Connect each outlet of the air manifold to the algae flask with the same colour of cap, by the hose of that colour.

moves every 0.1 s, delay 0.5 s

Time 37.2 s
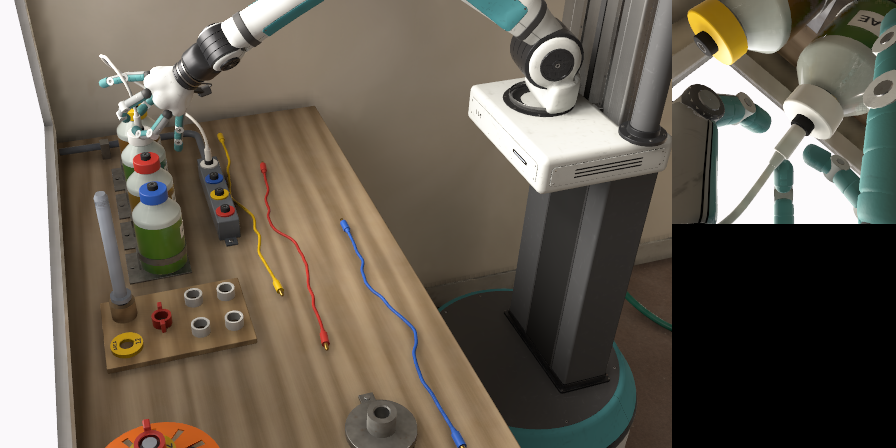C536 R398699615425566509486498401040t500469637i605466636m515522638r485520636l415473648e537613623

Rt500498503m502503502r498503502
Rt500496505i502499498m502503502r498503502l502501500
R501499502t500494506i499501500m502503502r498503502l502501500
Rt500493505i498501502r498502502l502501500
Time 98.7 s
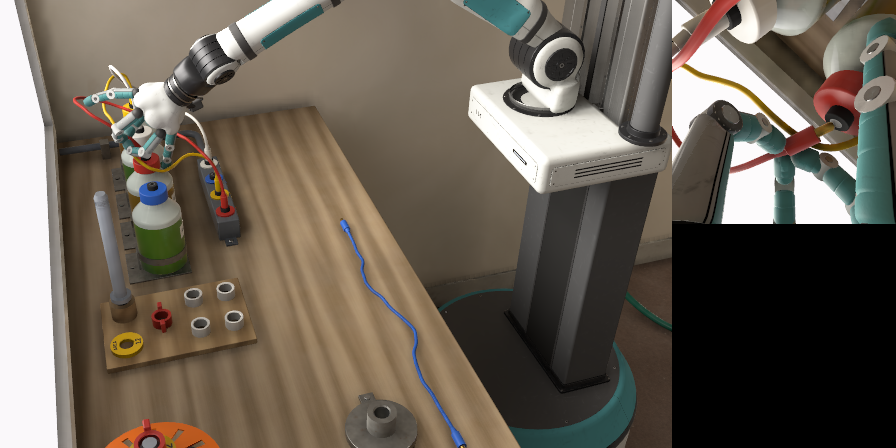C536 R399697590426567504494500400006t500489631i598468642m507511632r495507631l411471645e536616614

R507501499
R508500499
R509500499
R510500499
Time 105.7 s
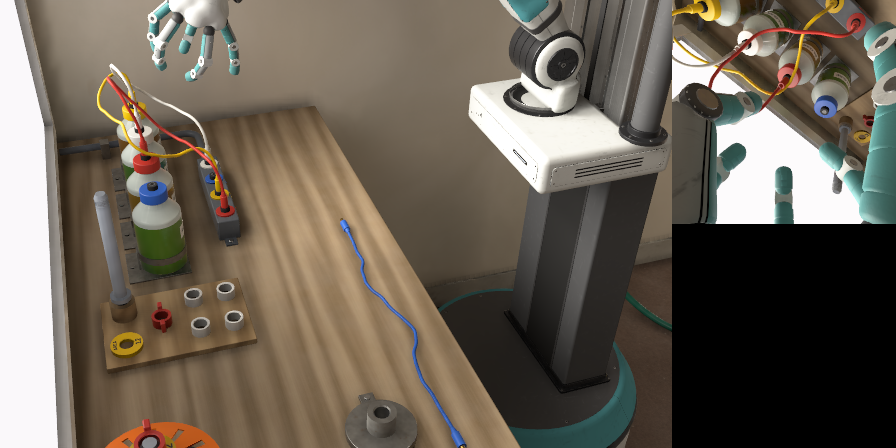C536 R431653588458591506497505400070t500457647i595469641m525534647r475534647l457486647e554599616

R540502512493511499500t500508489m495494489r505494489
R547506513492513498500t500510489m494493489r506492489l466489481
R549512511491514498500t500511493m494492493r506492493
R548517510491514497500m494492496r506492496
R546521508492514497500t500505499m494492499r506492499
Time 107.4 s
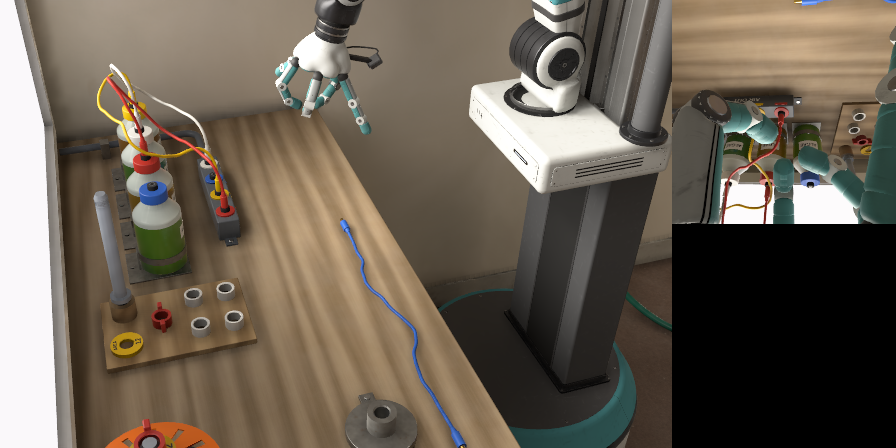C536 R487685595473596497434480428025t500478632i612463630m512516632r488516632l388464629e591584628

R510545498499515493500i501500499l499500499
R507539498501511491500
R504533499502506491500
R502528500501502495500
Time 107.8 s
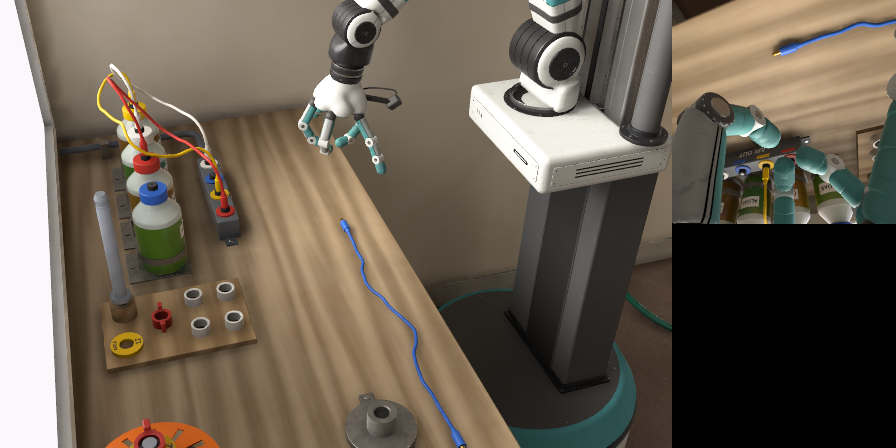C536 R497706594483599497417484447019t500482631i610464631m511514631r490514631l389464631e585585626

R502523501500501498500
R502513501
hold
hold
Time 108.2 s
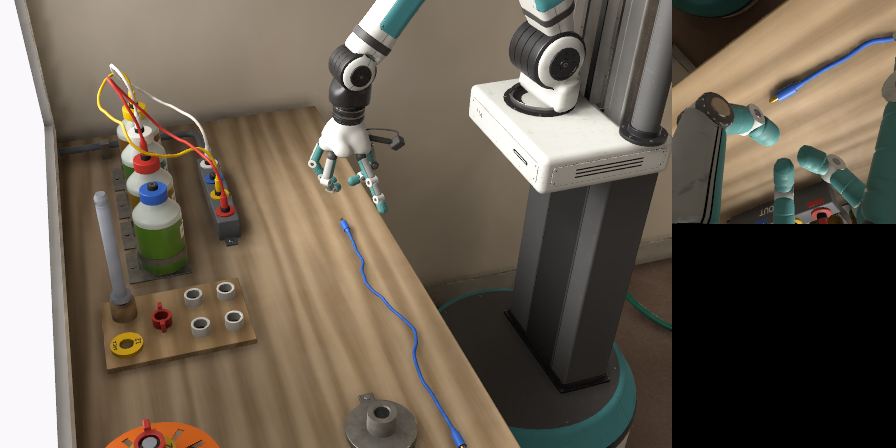C536 R502725592495600499406495466024t500480633i612464630m511516633r488516632l387463629e571590620

hold
R503515491500502500500
R505529482500503500500
R504528486500502501500
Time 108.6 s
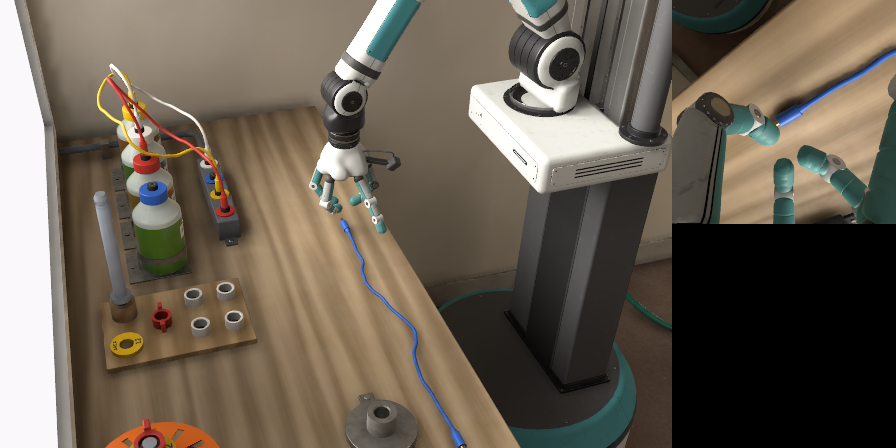C536 R502736592500600500405500469024t500480633i613464629m511516633r488516632l387463629e562594616

R502517496
R501509502
R501505502
R500502501
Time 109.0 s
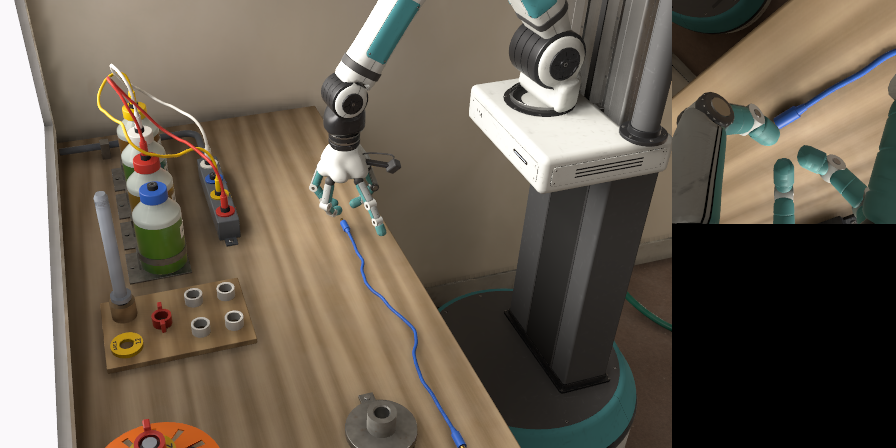C536 R503740589500600500404501471024t500480633i613464629m511516633r488516632l387463629e558597613

hold
hold
hold
Rt500503500m498497500r502497500
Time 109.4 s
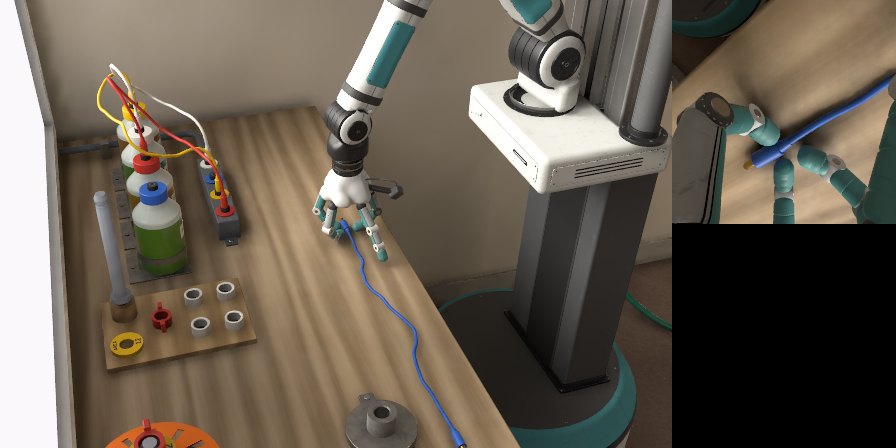C536 R504747587500600500404500472024t500480633i613464629m511516633r488516632l387463629e555600611

Rt500505500m497496500r503496500
Rt500505500m497496500
Rt500505500m497496500r503496500
Rt500505500m497496500r503496500
Rt500499500m497495500r500500499
Rm497495499r500500499
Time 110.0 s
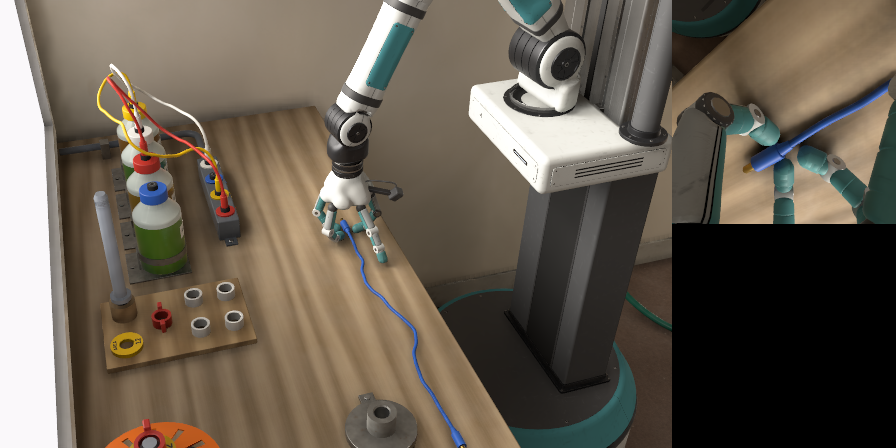C536 R504748587499600500404500472023t500481633i613464629m511516633r489516632l387463629e555600610

Rt500501499m500499499r501498499
Rt500508496i499500501m498497496r504495497l502501502
Rt500512492i497501503m495494493r506491493l506502505
Rt500514489i495501505m493491491r508489490
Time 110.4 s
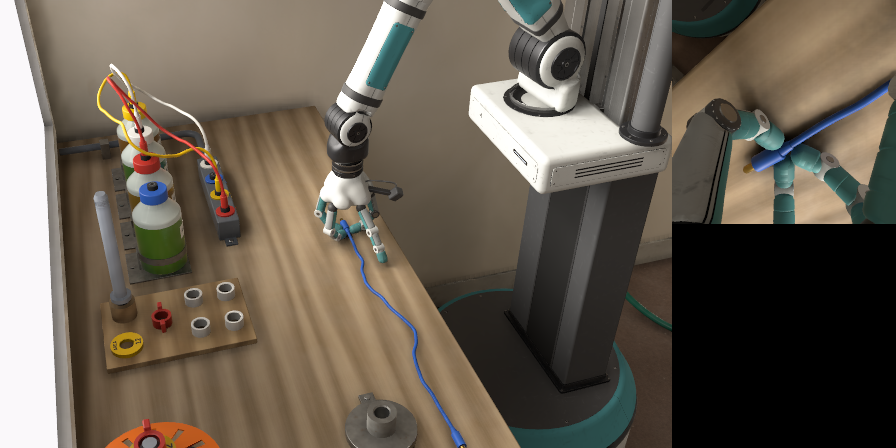C536 R504748587499600500404500472012t500486633i613464629m508511633r491512633l387463629e555600610

Rt500511492i494502505m494493493r506490492l506502505
Ri494502505l506502505
Ri494502505m495493493l506502505
Rt500511491i494502505r506490492l506502505
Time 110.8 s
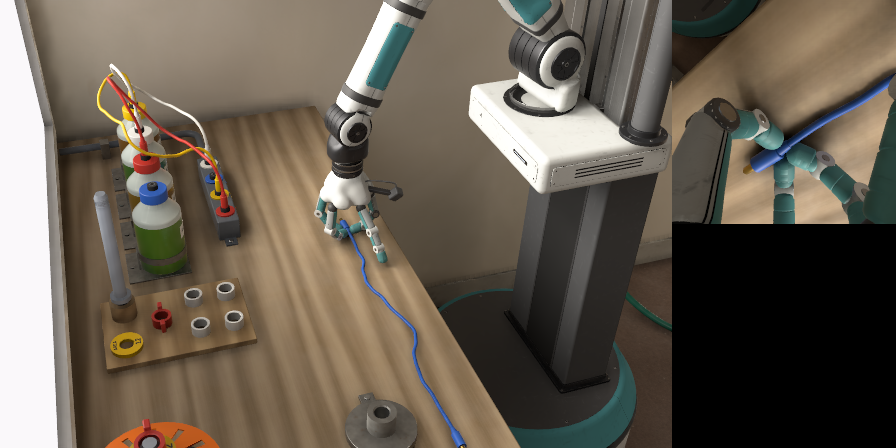C536 R504748587499600500404500472010t500486633i613464629m506508632r492512633l387463629e555600610

Ri494502505m494492493l506502504
Rt500512490i494502505m494492492r507489491l506502504
R500494501i494502505l506502504
R499482502l506502504
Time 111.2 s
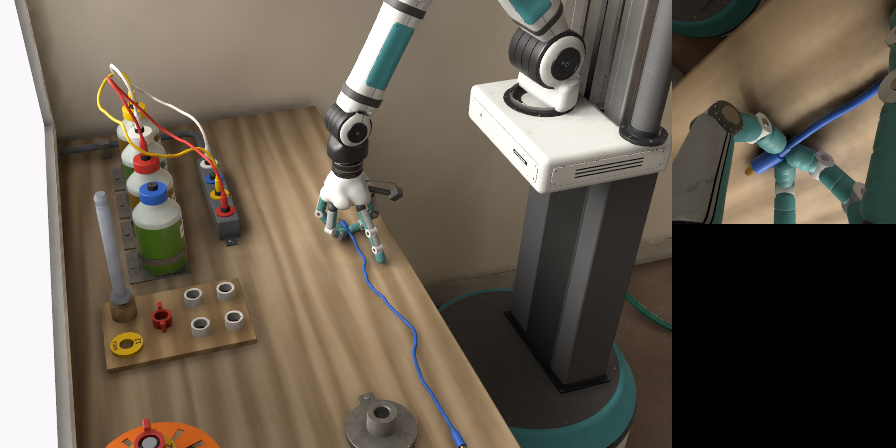C536 R504748587500600500404500472007t500489632i607465634m505507631r493511632l394466635e555600610

R499472503498501502500l507502504
R497469504495503506500l507502504
R495470505493507508500l507502504
R492470506492511506500l507502504
R489471508490513504500
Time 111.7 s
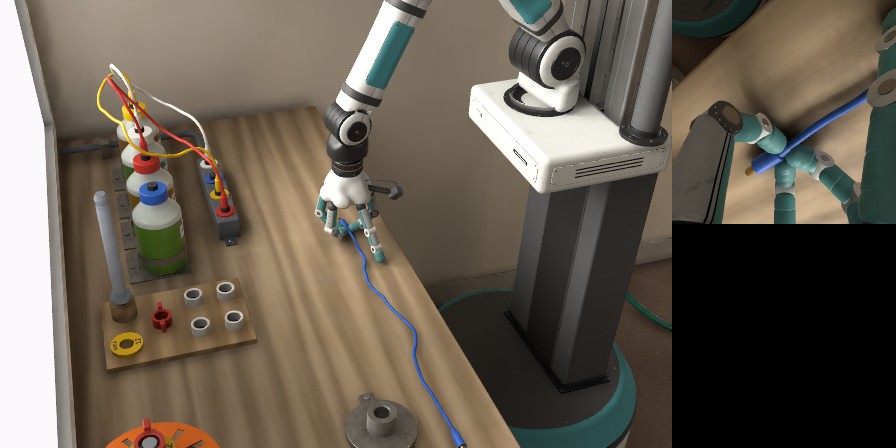C536 R503747587500600500404500472007t500489632i604466637m506507631r493511632l398467638e555600611

R487472509490513504500
R485473510490514504500
R484475511490514504500
R481477512490514504500
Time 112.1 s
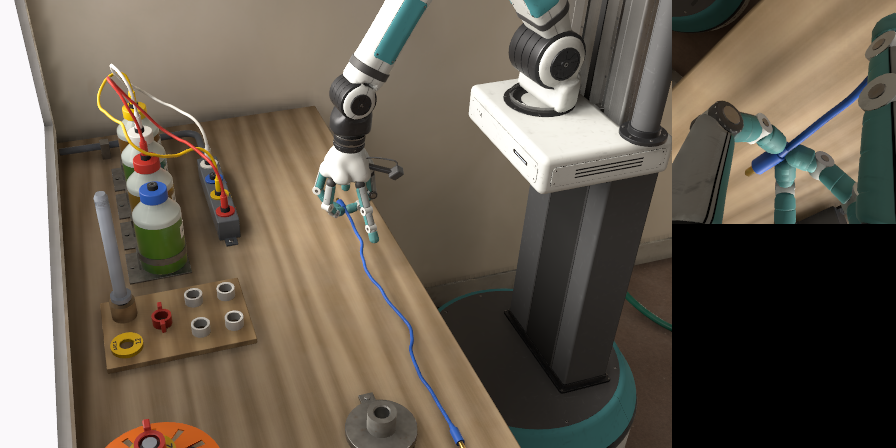C536 R502735588492600494403491477007t500489632i600468640m506507631r493511632l406469643e565593617

R479478512490513504500
R477480513490513504500
R475482514490514504500
R473484514490514504500
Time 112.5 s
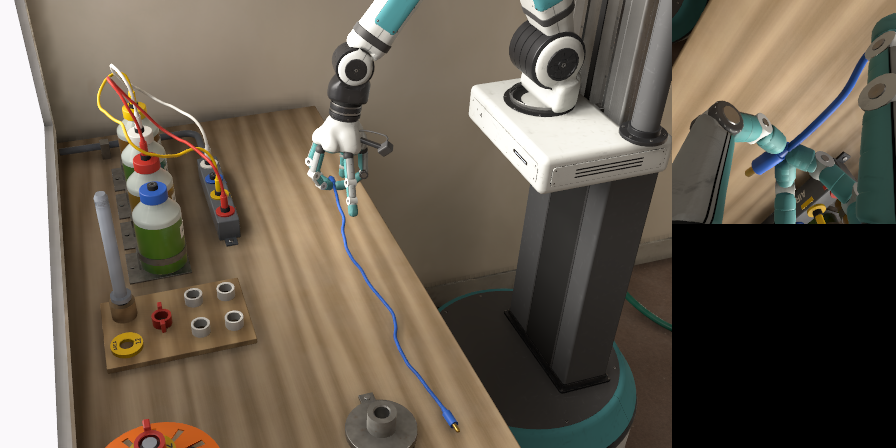C536 R495722591483597482401483500007t500489632i600468640m506507631r493511632l410471645e574588623

R472486515491514503500
R470489516491514503500
R468492516490514504500
R466494516490514504500
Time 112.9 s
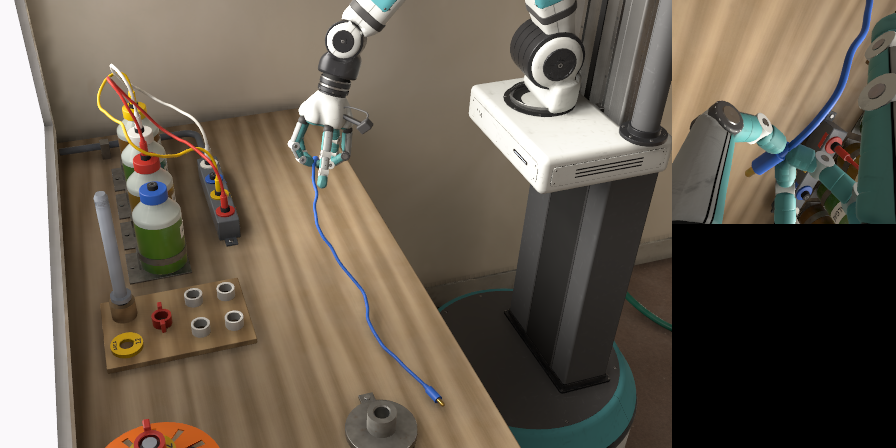C536 R486713595473592472405479523007t500489632i600468640m506507631r493511632l411471645e577587628

R465496517490514503500
R464499517490514503500
R463503516490514503500
R462508515490514502500
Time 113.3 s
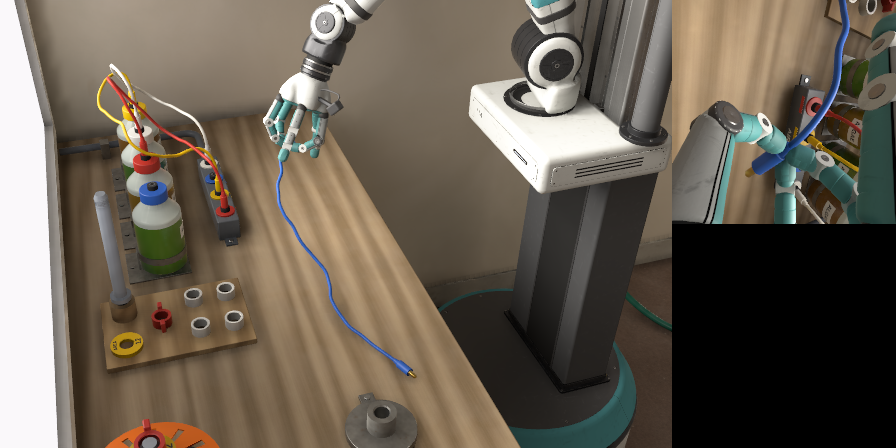C536 R473707602462586466413480546007t500489632i600468640m506507631r493511632l411471645e574587630

R461514515489514502500
R462521512490513501500
R465528509492511500500
R472530505495508499500
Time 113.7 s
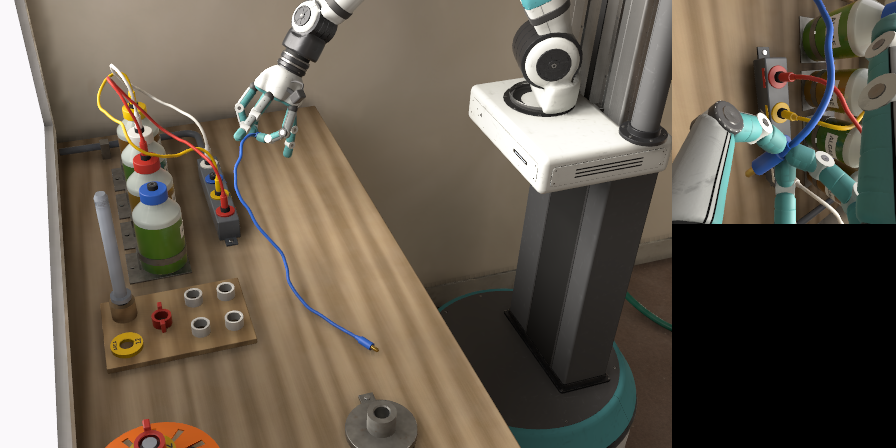C536 R456705609451579463426485566006t500489632i600468640m506507631r493511632l411471645e566591632

R483527501
R492517498
R498506499
R501500500
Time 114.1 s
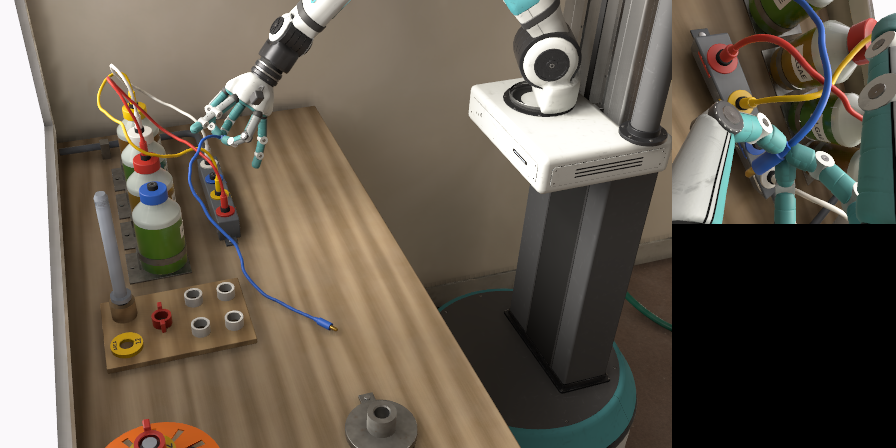C536 R436713615441572463444497583006t500489632i600468640m506507631r493511632l411471645e547602635

hold
R501500500499500500500
hold
R501499500
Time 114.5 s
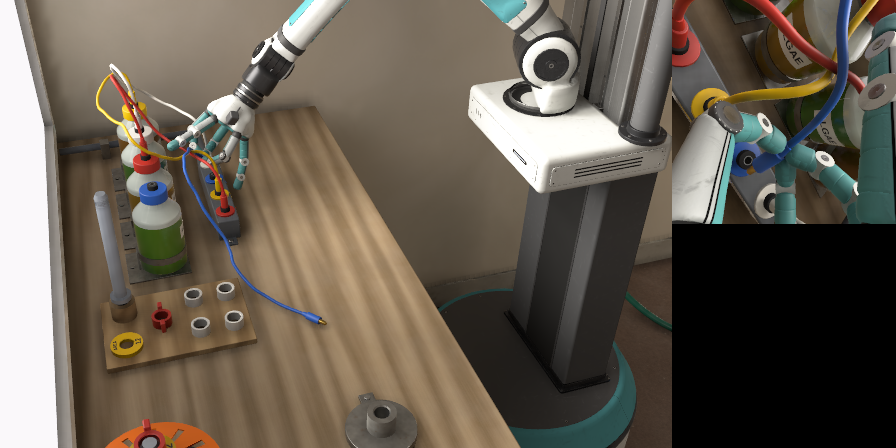C536 R429723615440571463448500585006t500489631i600468640m506507631r493511632l411471645e541608635

hold
hold
R501499499
hold
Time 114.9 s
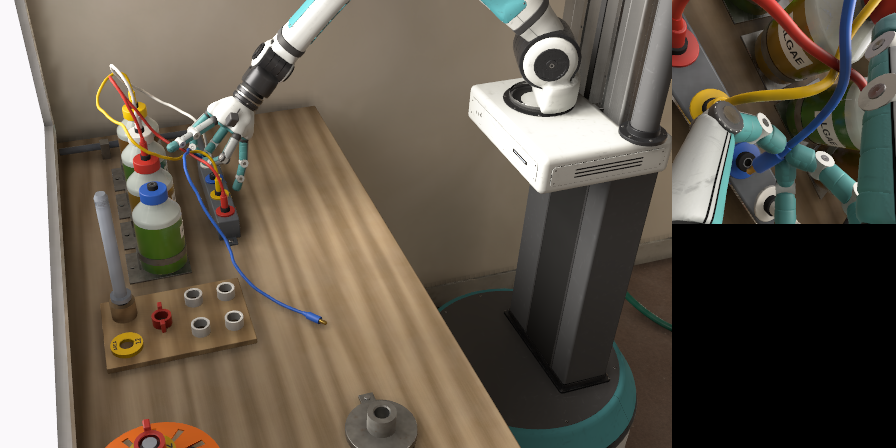C536 R429724615440571463448500585006t500489631i600468640m506507631r493511632l411471645e541608635

hold
hold
R499503500t500511492m494492493r506489492
R496507500
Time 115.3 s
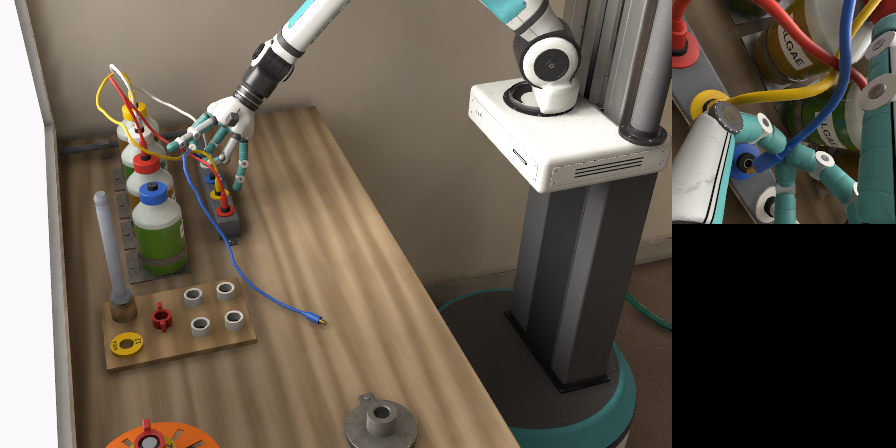C536 R429723615440571463448500585006t500489631i600468640m506507631r493511632l411471645e541608635

R497507500
R498505500t500510492m494493493r506490492
R500504500
R502505501
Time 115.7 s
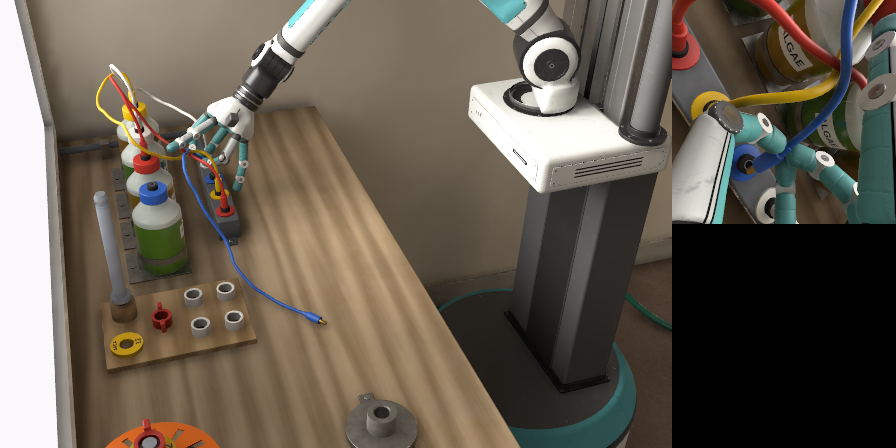C536 R429724615440571463448500585006t500489631i600468640m506507631r493511632l411471645e541608635

R503504502
R504503502
R505502503
R505502505500500501500
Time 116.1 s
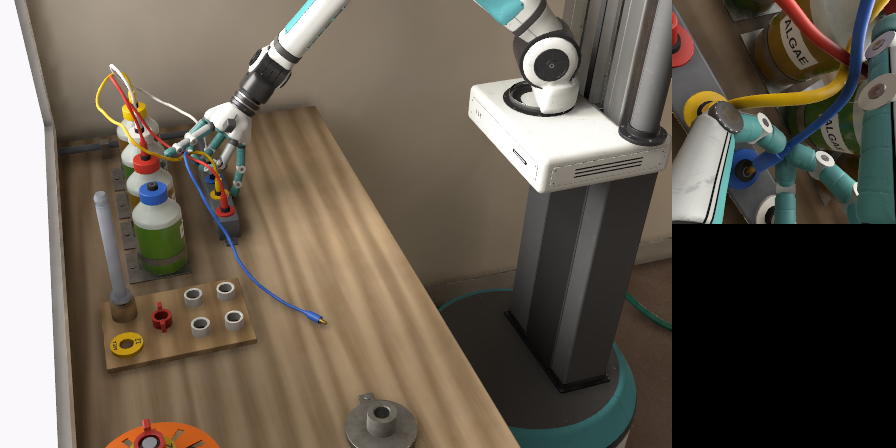C536 R428727615440571463448500585007t500489632i600468640m506507631r493511632l411471645e538610635

R505501506
R506501507500500501500
R507501507499500501500
R508501508499500501500
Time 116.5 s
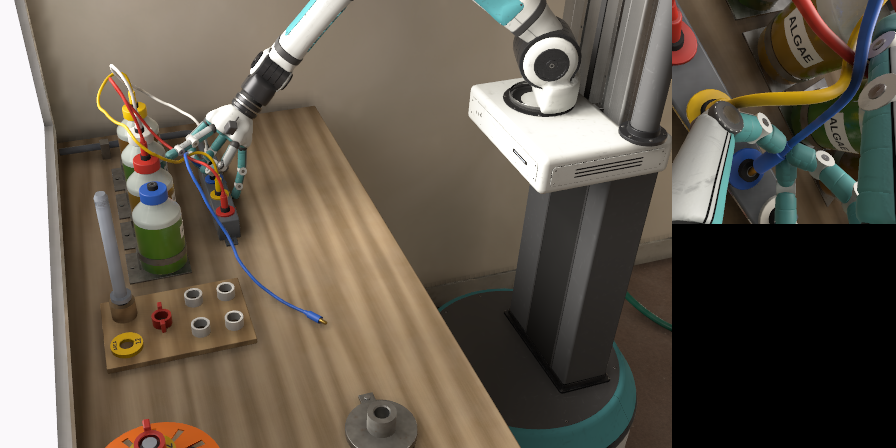C536 R429728615440570463448500585007t500489632i600468640m506507631r494512632l411471645e538611635

R508501508500500501500m494494495r504491493
R507502507500500501500
R507504507500500501500
R507505507
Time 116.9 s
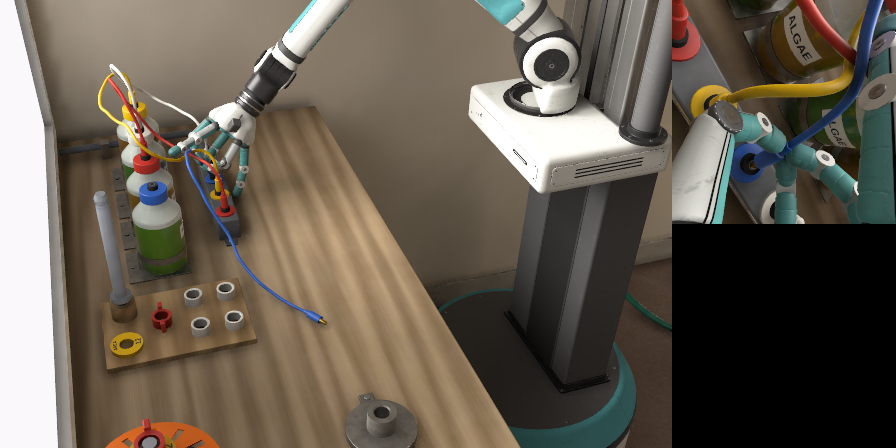C536 R430727616438569462448500585006t500488632i600468640m506507631r494511632l411471645e539610636

R505505506500500500500
hold
hold
R501503503498500498500
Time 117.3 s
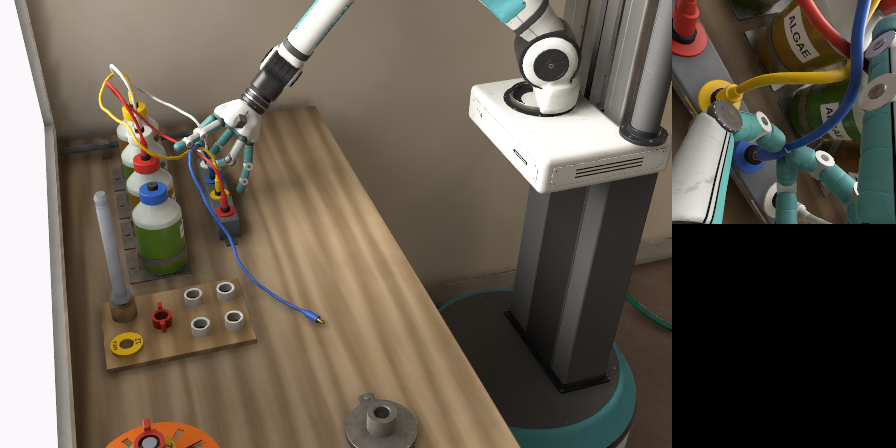C536 R432725618437567461448500585007t500488632i600468640m506507630r495511633l411471645e540608637

R501504504496500497500t500516487m493491491r507487488l499500499
R501508504497500497500t500518485m492489490r508485487
R501513503m492489489r508485486l500500499
R502516503
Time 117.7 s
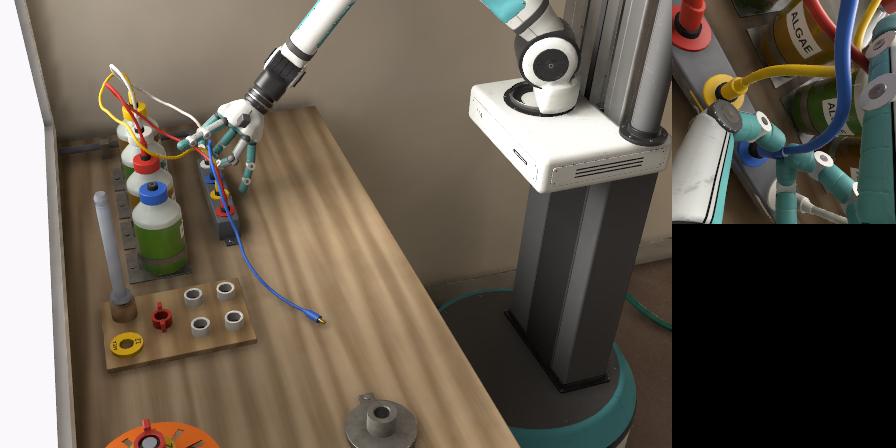C536 R433726618436566461448500585006t500488632i600468640m505506630r494511633l411471645e541608638

R502518503l501500500
R502520504
R502519503
hold
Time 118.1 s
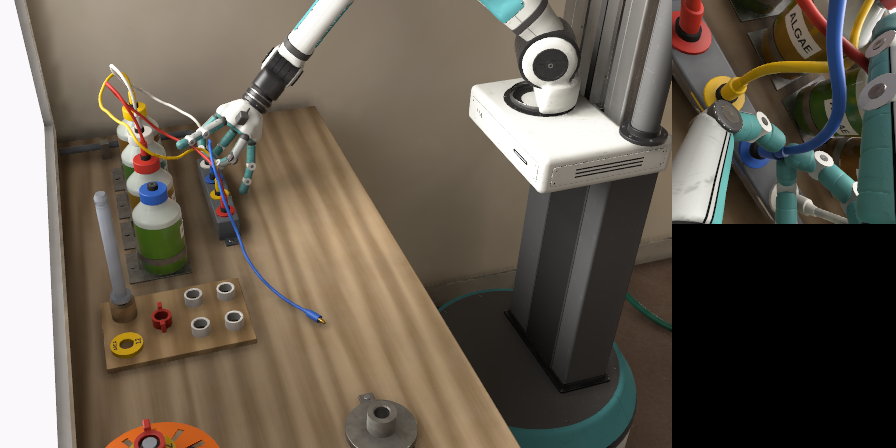C536 R432726619438566457447506585006t500488632i600467640m505506630r495511632l410471645e540609639

hold
R502507502
R501499500t500516489m492491492r505487491
R501498500
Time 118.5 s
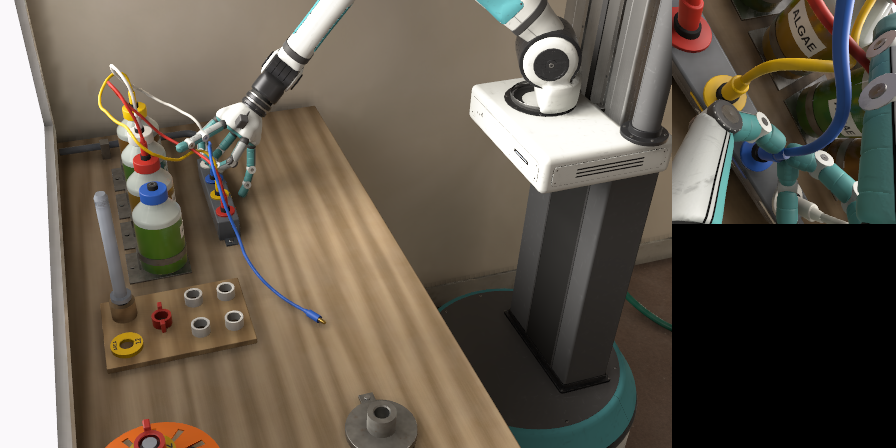C536 R432728618438566457447506585005t500488631i601468640m505506629r497510631l411471645e538611639

R501498500501500501500t500514489m493492492r504488491
Rm494492492
Rt500513489
Rm494492493r505489492
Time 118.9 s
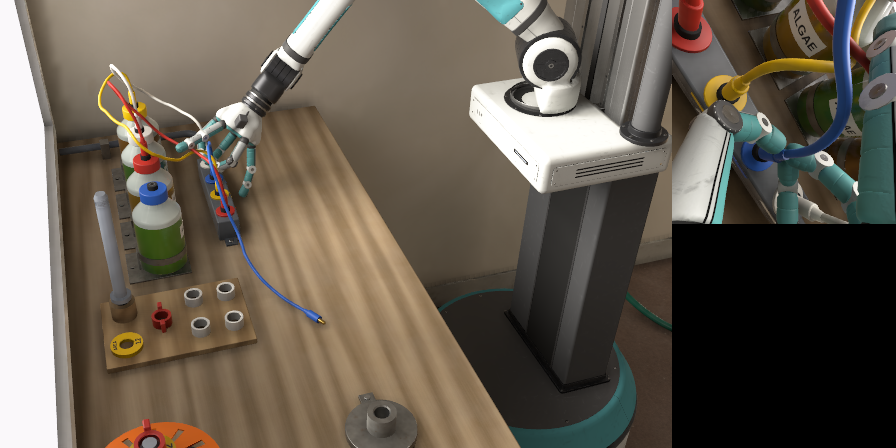C536 R432728618439567457448506585004t500489631i601468640m505506629r497511631l411471645e538611639

R501500500t500508493i503499498m497496496r502492494l494498498
Rt500499498i508497494m503504500r497500499l483495491
Rt500492500m507509502r493505501l484495490
R501499500t500491501m507510502r493505501l486496490
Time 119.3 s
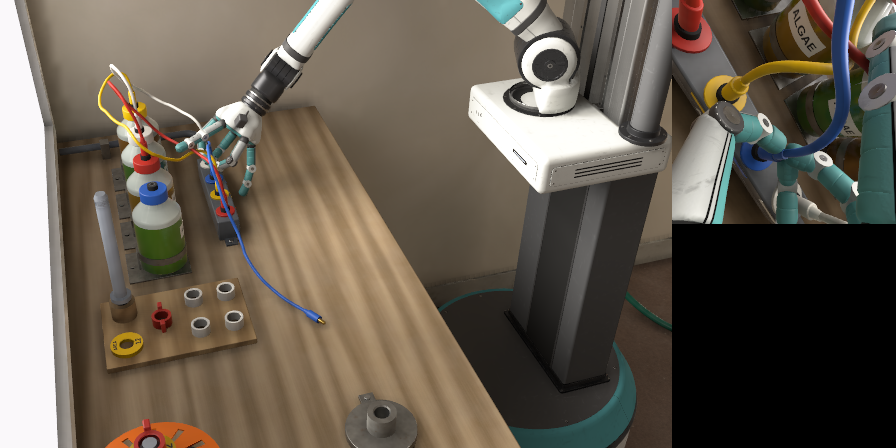C536 R432728618439567458448506585004t500489632i600468640m505506630r496511631l411471645e539610639

Rt500491502i504499497r493505501
R502498502t500496501i504499497m502503501r496502501l494498494
R504497503t500499500i504499497r499501500
R507497504t500501500i504499496
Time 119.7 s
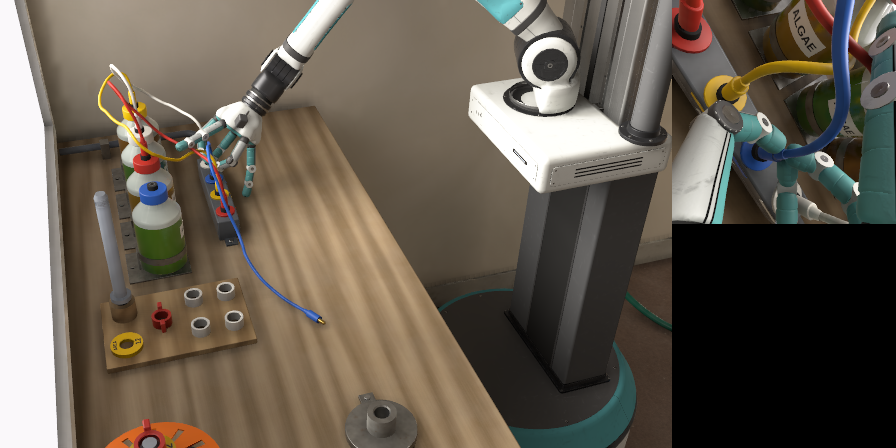C536 R432728618439567458448506585007t500488631i604466637m506508630r495512631l400467640e539610639

R513496508502500498500i504499496r501500500l497499497
R519495512503500494500
R525492515505500491500i502499498r500499500
R529490517507500488500
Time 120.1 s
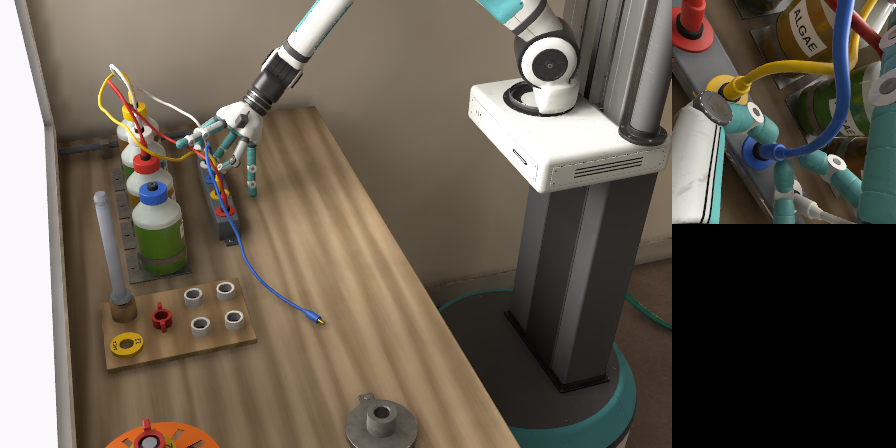C536 R433728619439567458448505585025t500479633i608465634m512516632r488517633l393465635e539610639

R529487517508500487500
R527487517508500488500
R519491512506500491500
hold
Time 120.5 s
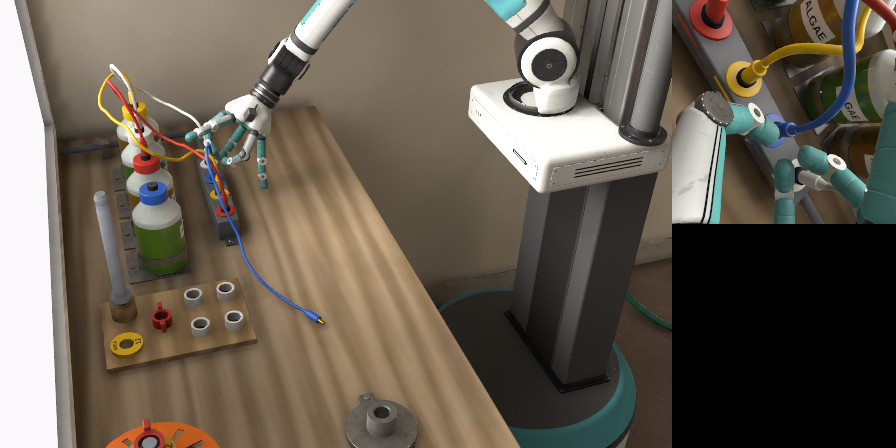C536 R441726623444573461448506585024t500480633i612464630m512516632r488517632l395466636e545605640

R502500501
R501500501
hold
hold
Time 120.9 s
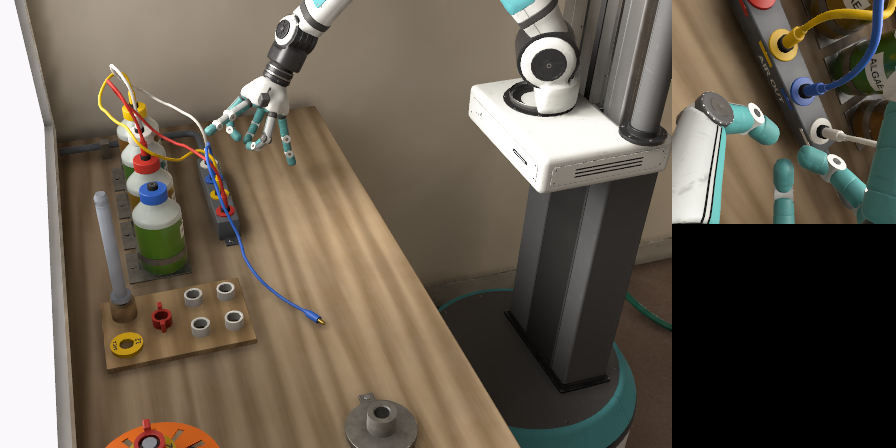C536 R452721630457585470449505586024t500480633i613463629m512516632r488516632l395466636e553598639

R509490499502497500500
R518482496503492501500
R522481486504487501500
R521485475505484500500
R517490468505483499500
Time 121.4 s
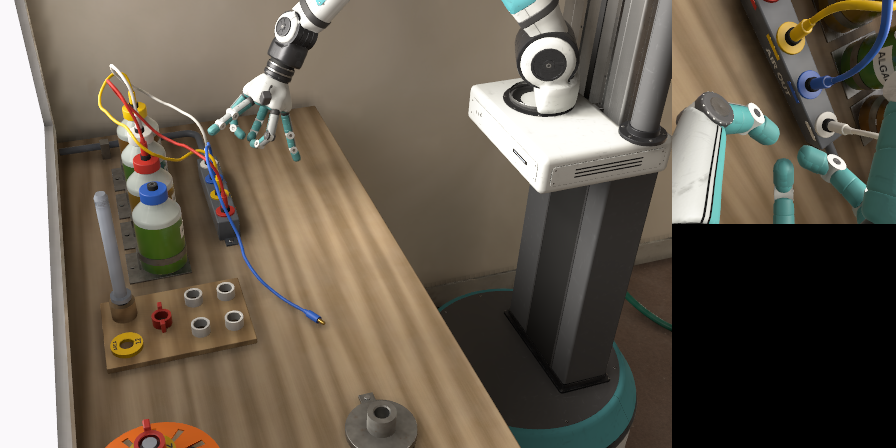C536 R453721631458586470449505586024t500480633i613463629m512516632r488516632l395466636e553598639

R515493466504483499500
R513495467504482499500
R512497467504482499500
R510498467504483500500
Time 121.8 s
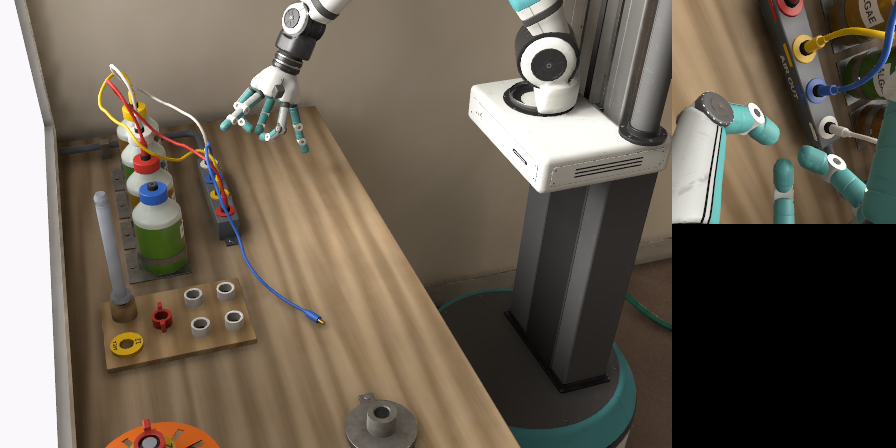C536 R459715628461587469440501580024t500480633i613463629m512516632r488516632l395466636e560594638

R510499467504483500500
R509499468505482500500
R509500468505482500500
R508501467504483499500
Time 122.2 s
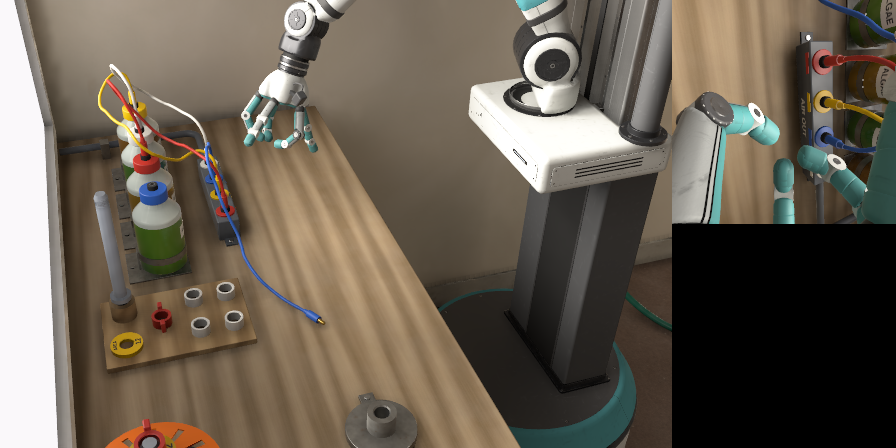C536 R466712613470589466421497561024t500480633i613463629m512516632r488516632l395466636e563592633

R508502467504483499500
R508502468505483500500
R508502468505483500500
R507502467505483501500
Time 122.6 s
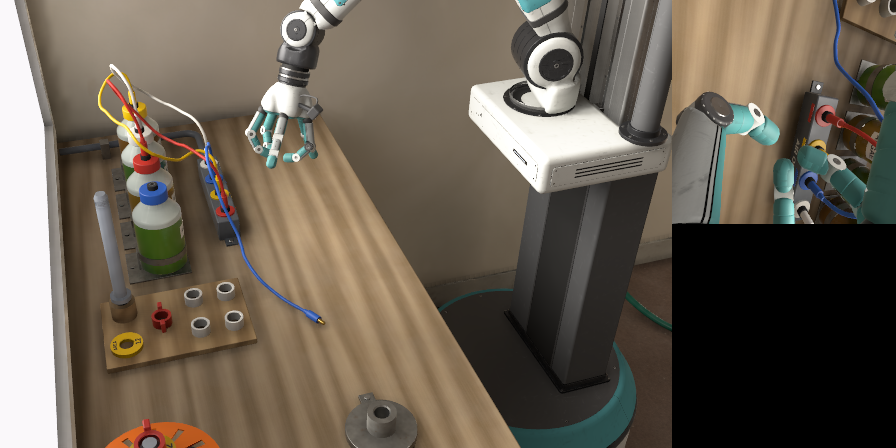C536 R470712598480592466407493537024t500480633i613463629m512516632r488516632l395466636e563592628

R507503467505482501500
R508504468505482501500
R507505468505483501500
R507505467505483501500
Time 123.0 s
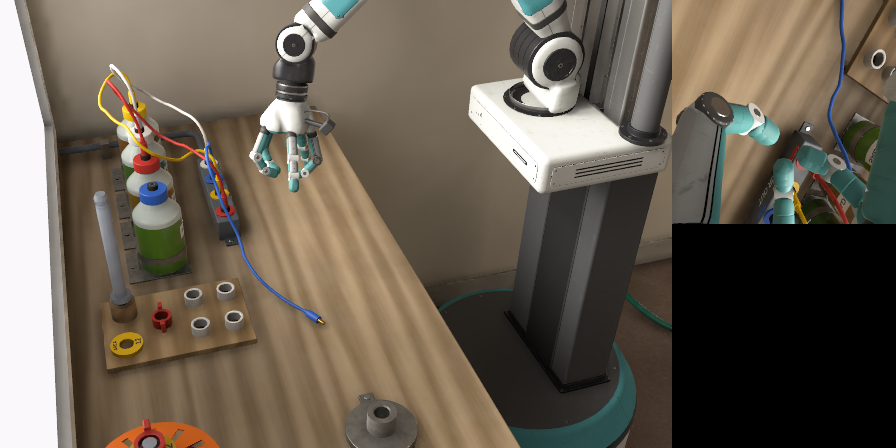C536 R474713583489595470401492511024t500480633i613463629m512516632r488516632l395466636e561594622

R507506467505483501500
R507507467505484501500
R507508467505484501500
R506508467506483502500
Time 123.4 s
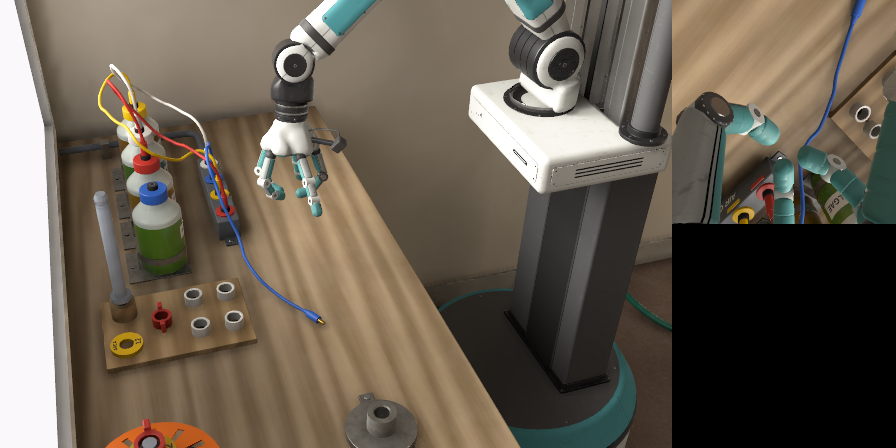C536 R477715569495597476402491483024t500480633i613463629m512516632r488516632l395466636e558597615

R506510467506483502500
R507512466506483502500
R507514467506484502500
R506517469505486501500
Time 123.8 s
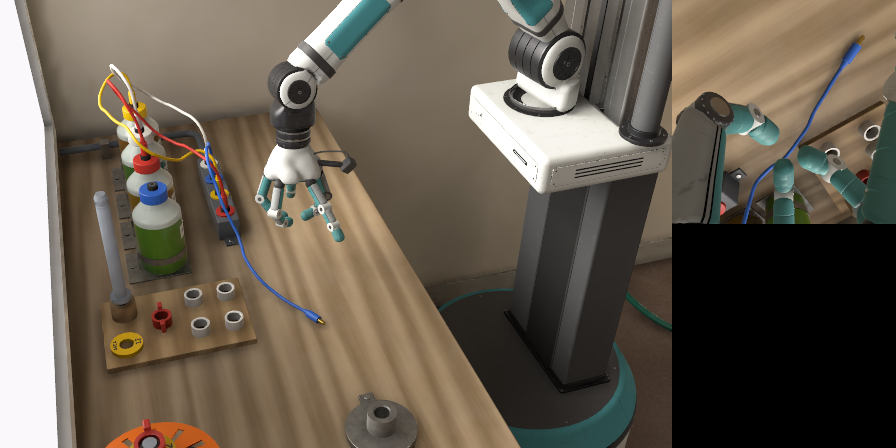C536 R480718554499599483410492457024t500480633i613463629m512516632r488516632l395466636e555601606

R505520472505489500500
R503521480503494500500
R503520489
R502512496
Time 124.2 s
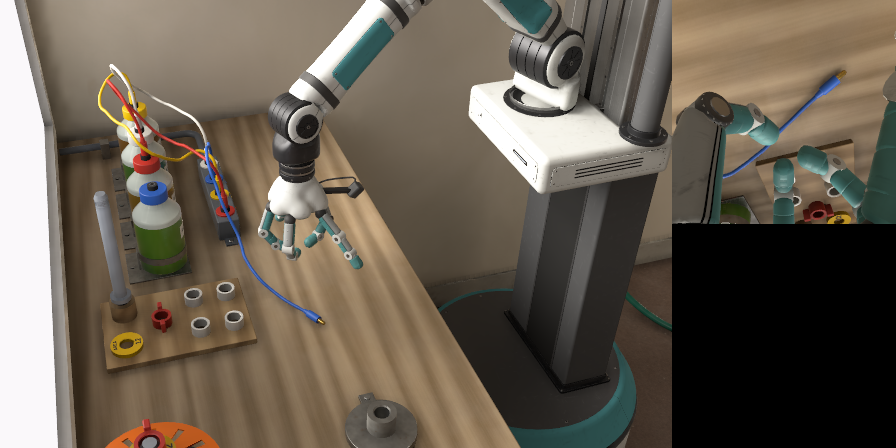C536 R482724538500600493424496435024t500480633i613463629m512516632r488516632l395466636e553608595

hold
hold
hold
hold
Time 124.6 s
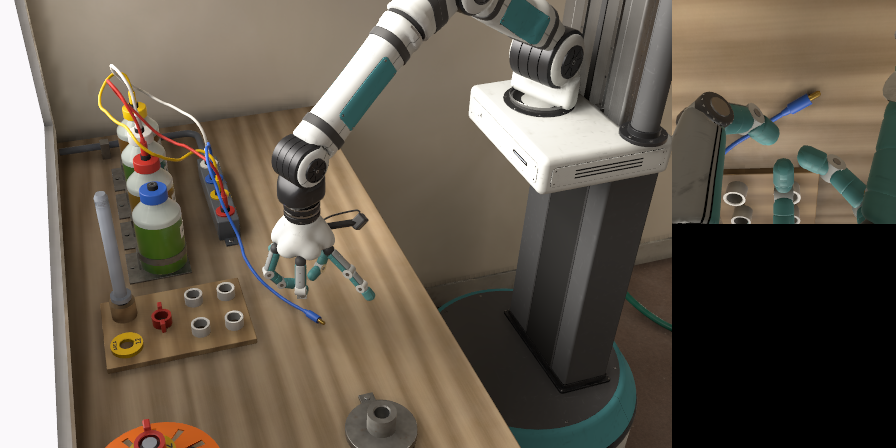C536 R484733526500600501436501423024t500480633i613463629m512516632r488516632l395466636e550618585

hold
R500499502
hold
hold
hold
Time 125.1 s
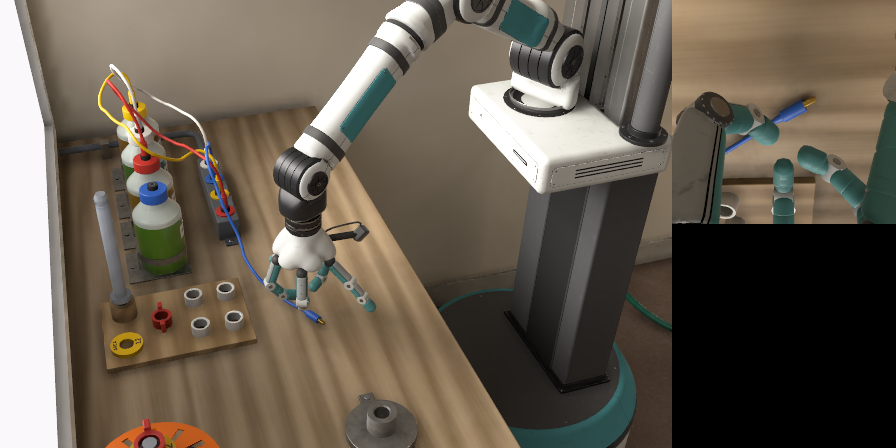C536 R485736525500600500436500423024t500480633i613463629m512516632r488516632l395466636e549620584

R501514502499503500500
R501528503499506500500
R501527502
R500517501
R501509501
R501505501
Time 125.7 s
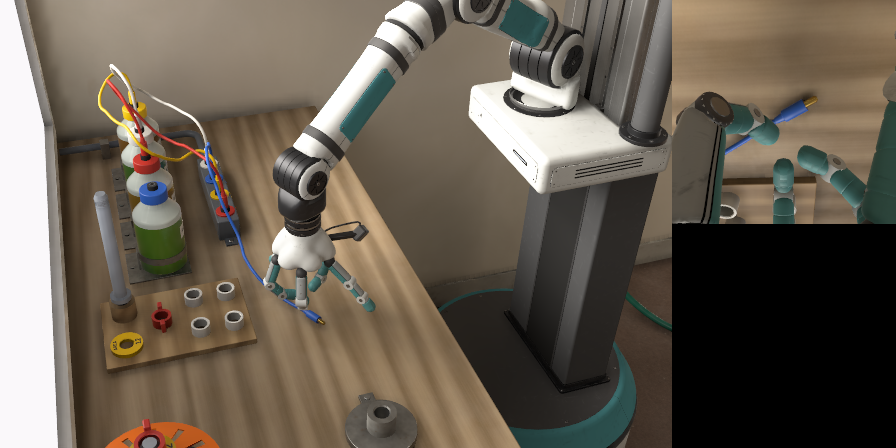C536 R484736525500600500436500423024t500480633i613463629m512516632r488516632l395466636e549620584

Rl495498495
R501500501500501500500l494498495
Rl494498494
Rl494498494
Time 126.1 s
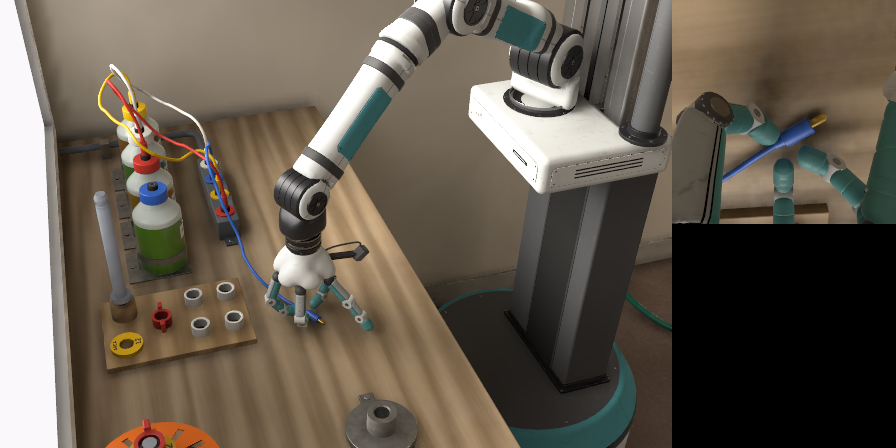C536 R485747526500600500432500427024t500480633i613463629m512516632r488516632l395466636e547625582

R500499502t500502500m499499500r501499500l495498495
Rt500505500m497496500r503496500l496499496
hold
Rt500505500m497496500r503496500
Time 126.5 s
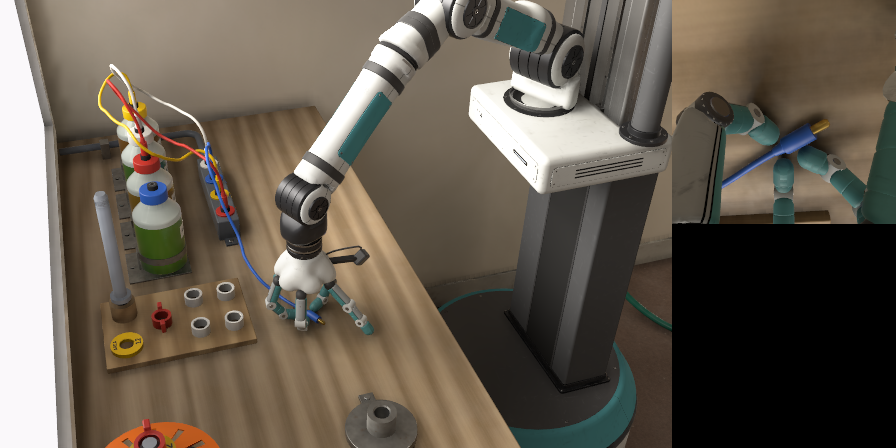C536 R485748525500600500432500427024t500480633i613463629m512516632r488516632l393465634e546626582

Rt500505500m497496500r503496500l497499497
Rt500505500m497496500r503496500
Rt500499500m501500500r503496500
Rm501500499r503496500
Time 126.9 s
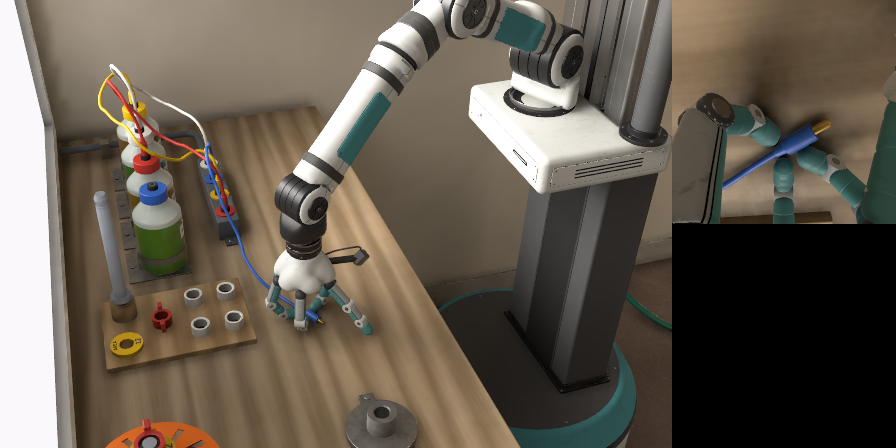C536 R485748526500600500431500427021t500482633i613463629m511515632r489515632l390464632e546626582

Rr503496500
Rt500502499m499499499r501500499
Rt500507496i497501502m496495496r502497496l499500499
Rt500511492i494502505m493492493r505494492l502500502
